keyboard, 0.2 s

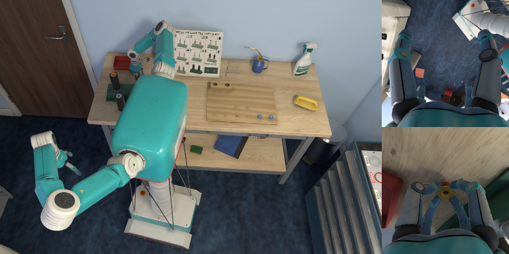R -313 1525 1451, 0 100 0, -23 0 -97, 26, tips 0 -19 123, 20 0 123, 0 20 122, -19 0 123. L -494 1159 570, 0 100 -1, 23 1 97, 126, tips 0 73 123, 73 0 123, 0 -73 123, -73 0 123. Base. Camera 1552, 2 83 56, 100 -3 0

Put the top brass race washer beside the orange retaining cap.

R> f7 x15
